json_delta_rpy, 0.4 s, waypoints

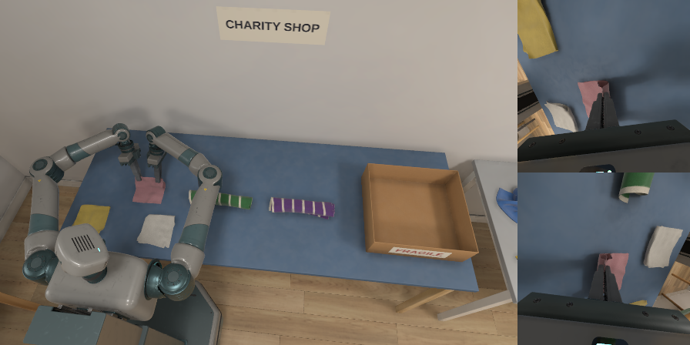R 599 42 881, -36 13 -92, -93 0 37, 3. L 599 141 880, -37 -13 -92, 93 0 -37, 3. Base. Camera -158 -568 2245, 53 7 -85, 11 -99 -2

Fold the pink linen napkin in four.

{"right": {"position": {"x": 34.4, "y": 0.3, "z": -25.4}, "rotation": {"roll": -0.4, "pitch": 6.4, "yaw": 0.1}, "grip": 0.03}, "left": {"position": {"x": 33.9, "y": 0.1, "z": -24.9}, "rotation": {"roll": 0.1, "pitch": 6.7, "yaw": 0.0}, "grip": 0.00}, "base": {"forward": -0.2, "left": 0.2, "turn_left": 0.0}}
